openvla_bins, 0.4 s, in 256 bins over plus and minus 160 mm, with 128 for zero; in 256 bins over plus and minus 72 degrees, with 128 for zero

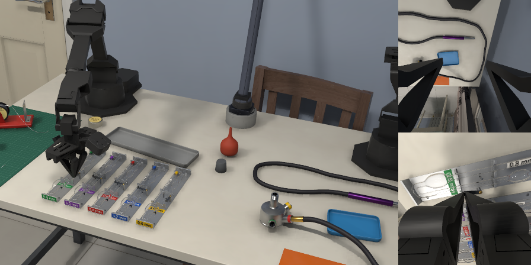R -327 108 1363, -4 87 49, 48 -41 77, 1. L 487 -87 1176, 4 87 49, 95 12 -30, 66. Camera 807, 4 -87 -49

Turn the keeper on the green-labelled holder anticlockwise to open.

131 128 127 129 113 120 0 128 128 128 128 128 128 255
